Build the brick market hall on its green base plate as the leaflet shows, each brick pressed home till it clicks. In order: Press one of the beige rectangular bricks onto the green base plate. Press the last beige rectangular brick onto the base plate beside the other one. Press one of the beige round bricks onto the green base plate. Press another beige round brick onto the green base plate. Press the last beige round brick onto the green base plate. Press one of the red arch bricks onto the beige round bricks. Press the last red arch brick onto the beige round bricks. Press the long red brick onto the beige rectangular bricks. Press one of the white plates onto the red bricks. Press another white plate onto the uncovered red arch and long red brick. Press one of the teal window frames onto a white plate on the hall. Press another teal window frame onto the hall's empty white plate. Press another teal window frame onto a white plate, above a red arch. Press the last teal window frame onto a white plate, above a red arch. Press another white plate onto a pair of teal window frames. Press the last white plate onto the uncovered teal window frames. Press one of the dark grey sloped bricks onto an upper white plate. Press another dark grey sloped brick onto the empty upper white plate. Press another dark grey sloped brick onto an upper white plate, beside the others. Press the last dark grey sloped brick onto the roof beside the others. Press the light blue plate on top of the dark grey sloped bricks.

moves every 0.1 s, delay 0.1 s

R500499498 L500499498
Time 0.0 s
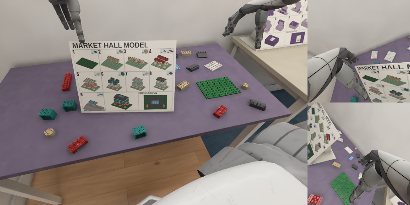C548 R578560380500600500446500584104t509490633i525612635m507613635r489613631e636561304 L437552378500600500554500416104t509510633i525388635m506387635r489387631e401503283

hold
Rr500489501
Rr499455493
Ri501500500r499436468
Rr500445443
Rr501474448
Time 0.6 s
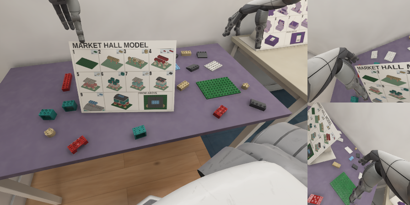C548 R578560380500600500446500584104t509490633i525612635m507613635r488570624e636561304 L437552378500600500554500416104t509510633i525388635m506387635r489387631e401503283

hold
hold
R499499499
R496503500r500500499
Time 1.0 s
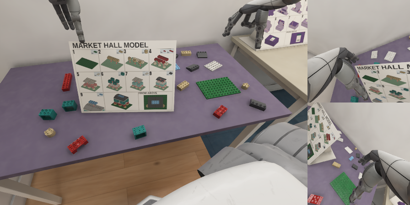C548 R578560380500600500446500584104t509490633i526612635m507613635r489544572e636561304 L437552378500600500554500416104t509510633i525388635m506387635r489387631e401503283

R493508501
R487517504500499500500
R481526506500498500500t501504501i500498501m500498500
R475534508501497500500t501507501i500494501m500495500
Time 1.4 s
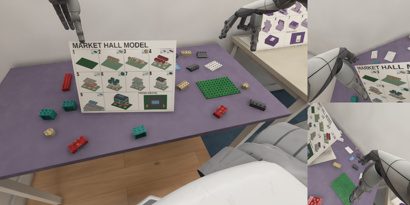C548 R575564382500600499446501584104t509490633i526612635m507613635r489544571e636561304 L437552378500600500554500416104t509510633i525388635m506387635r489387631e401503283

R472540509501497500500t502510500i500491500m500492500
R470542509501497500500t502510500i500492500m500490500
R470542509501497501500t502510500m500489500
R470542509501497501500t502510500i500495499m500489500
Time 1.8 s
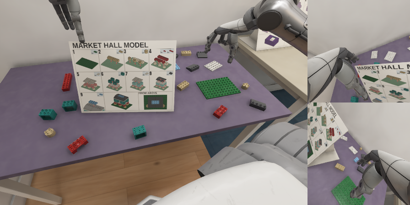C548 R563581386501600499442501582087t510500634i526602636m506605635r489544571e635562307 L437552378500600500554500416104t509510633i525388635m506387635r489387631e401503283

R470542510501497501500t502511500i500492499m500489500
R470542510501497501500t502511500i500490499m500489500
R471542509t502510500i500490500m500489500
R472541509501498501500t501508500i500490500m500489500
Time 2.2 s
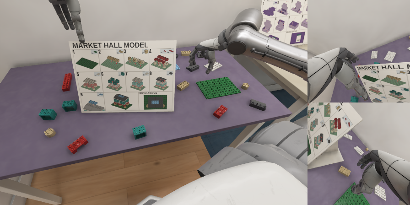C548 R551599391501600499439501579063t512513634i526594635m506591635r489544571e632562313 L437552378500600500554500416104t509510633i525388635m506387635r489387631e402503283

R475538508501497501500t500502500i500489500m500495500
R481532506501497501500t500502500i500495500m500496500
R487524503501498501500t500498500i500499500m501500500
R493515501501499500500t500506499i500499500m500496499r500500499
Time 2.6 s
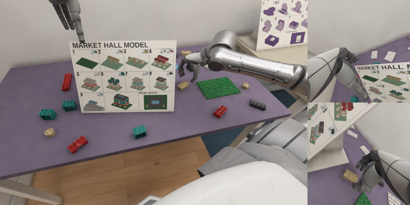C548 R541616394500600499436501577046t513519634i526582635m506582635r489544571e626569320 L437552377500600500554500416104t509510633i525388635m506387635r489387631e402502283

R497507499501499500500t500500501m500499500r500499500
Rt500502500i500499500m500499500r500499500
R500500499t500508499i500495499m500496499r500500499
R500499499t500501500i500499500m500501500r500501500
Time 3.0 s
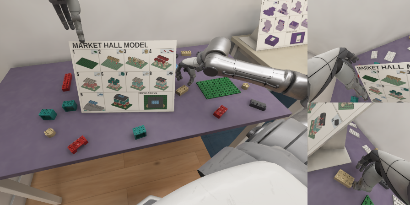C548 R539621395500600500435500576043t514521634i526581635m507580635r489543571e625573321 L437552377500600500554500416104t509510633i525388635m506387635r489387631e402502283

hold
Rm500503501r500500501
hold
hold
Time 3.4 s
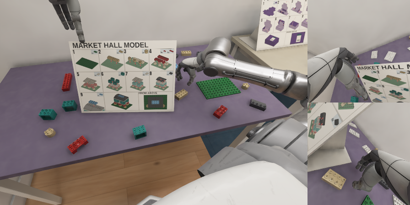C548 R539621395500600500435500576042t514522634i526580635m507581635r489543571e625573320 L437552378500600500554500416104t509510633i525388635m506387635r489387631e402502283

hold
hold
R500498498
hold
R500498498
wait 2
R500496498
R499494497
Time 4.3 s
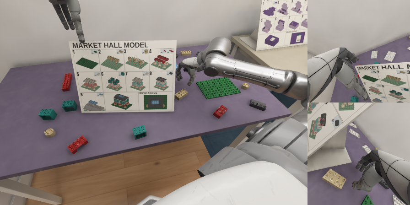C548 R539620395500600500435500576042t514522634i526580635m507581635r489543571e625573320 L437552378500600500554500416104t509510633i525388635m506387635r489387631e402502283

R499493491
R498492484
R497494477500501500500
R497498472
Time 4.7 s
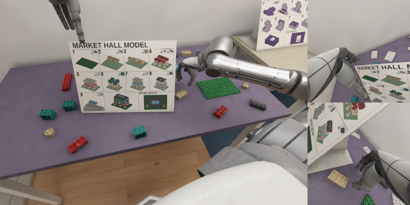C548 R538618390500600501435500576042t514522634i526580635m507581635r489543571e626572319 L437552377500600500554500416104t509510633i525388635m506387635r489387631e402502283

R498503475499501500500
R498506481
R498506490
R499504496
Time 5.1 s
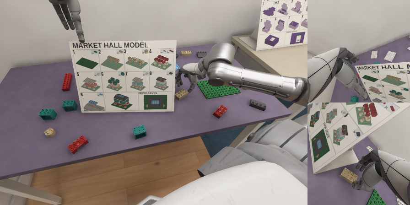C548 R537619381500600500436500577042t514522634i526580635m507580635r489543571e628573315 L437552378500600500554500416104t509510633i525388635m506387635r489387631e402503283

hold
R500500499
hold
hold
hold
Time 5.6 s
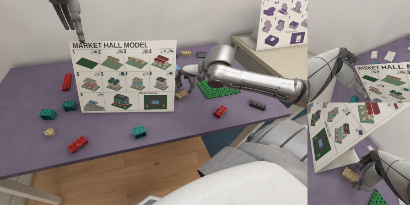C548 R537621381500600499436500577042t514522634i526580635m507581635r489543571e628574314 L437552378500600500554500416104t509510633i525388635m506387635r489387631e402503283

R500502499
R501507499501501500500
R501513499
R500516499
R500514499
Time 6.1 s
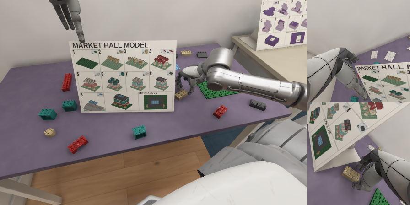C548 R537624381500600500436500577042t514522634i526580635m507581635r489543571e628577313 L437552378500600500554500416104t509510633i525388635m506387635r489387631e402503283

R500509499
R500504498
hold
hold
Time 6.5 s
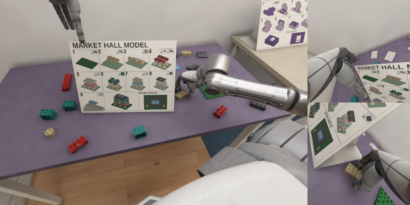C548 R537629381500600500436500577042t514522634i526580635m507581635r489543571e628580312 L437552378500600500554500416104t509510633i525388635m506387635r489387631e402503283

Rt500503500i500499500m500498500
Rt501506500i500496500m500495500
Rt501506500m500495500
Rt501505500i500496500m500495500
Rt501504500i500496500m500495500
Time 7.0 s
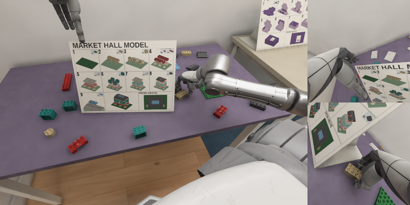C548 R537629381500600500436500577033t515527634i526576635m507576635r489543571e628580312 L437552378500600500554500416104t509510633i525388635m506387635r489387631e402503283

Rt501504500i500496500m500495500
Rt500499500i500496500m500499500
Rt500505499i500499500m500498499
Rt501513497i499496499m500495498r500500497
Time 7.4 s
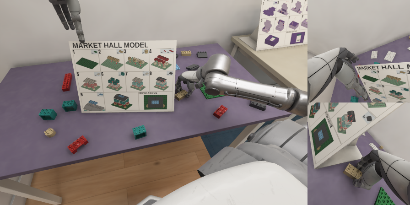C548 R537629381500600500436500577030t515527635i526573636m507573636r489543571e628580312 L437552378500600500554500416104t509510633i525388635m506387635r489387631e402503283

Rt502521494i499493498m500491497
Rt502521494i499491498r500500497
Rt502520494i499490497m499489496r500500497
Rt502519494r500500497
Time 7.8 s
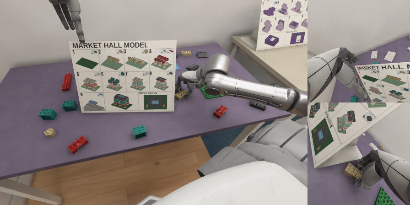C548 R537629381500600500436500577026t515531634i526574635m507573635r489544568e628580312 L437552378500600500554500416104t509510633i525388635m506387635r489387631e402503283

R500497499t502519494r500500497
R501494499t502520494r500501497
R507491500500502500500t502520494r500501497
R515489500500504500500t501520494r500501497
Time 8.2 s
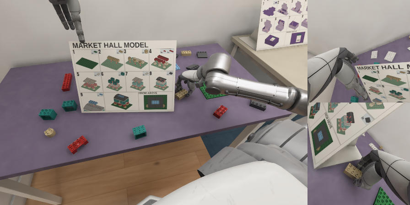C548 R538627381500600500437500577026t515530634i526573635m506572635r489544564e628580312 L437552378500600500554500416104t509510633i525388635m506387635r489387631e402503283

R526488501500506500500t501520494r500501497
R536489502500508500500t501520494
R544490502500511500500t501520494r500501498
R548491503500512499500t501520494r500501499
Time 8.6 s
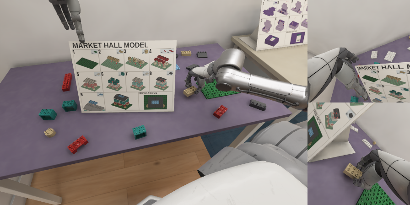C548 R551623382499600500445500583026t515530634i526573635m506572635r489545561e633575306 L437552378500600500554500416104t509510633i525388635m506387635r489387631e402503283

R549492503500512499500t501520494
R549493503500512499500t501520494r500501500 L499499499
R545495503500512499500t501520494
R539497502500512499500t501520494
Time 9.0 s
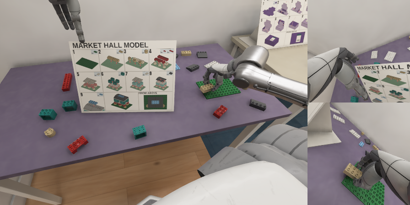C548 R572620384500600500461500592026t515530634i526573635m506572635r489546560e638573293 L437552378500600500554500416104t509510633i525388635m506387635r489387631e401503283

R529501501500511499500t501520494
R519504501500509499500t501520494
R509504500501506499500t501520494
R503503499501504500500t501520494
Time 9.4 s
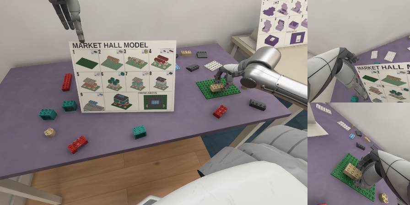C548 R583621385500600500474500597026t515530634i526573635m506572635r489547560e639575287 L437552378500600500554500416104t509510633i525388635m506387635r489387631e401503283

R500501499500502500500t501520494
R499500499t501520494
Rt501520494
Rt501520494
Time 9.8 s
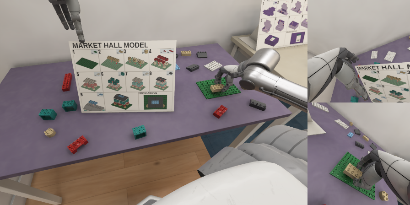C548 R583622385500600500477500597026t515530634i526573635m506572635r489547560e639576287 L437552378500600500554500416104t509510633i525388635m506387635r489387631e401503283

Rt501520494
Rt500520494
Rt500520494
Rt500520494
Rt500520494
R500502499501498500500t500520494
R499505500501496500500t500520494
R499508500501497499500t500520494
R499508500501498499500t500520494
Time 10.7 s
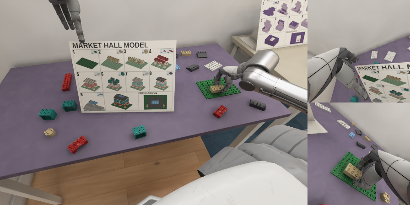C548 R583624385500600501473499596026t515530634i526573635m506572635r489547560e639577286 L437552378500600500554500416104t509510633i525388635m506387635r489387631e401503283

R500506499501499500500t500520494
R500503499t500520494
R500501499t500520494i499491498
Rt500520494m500490497
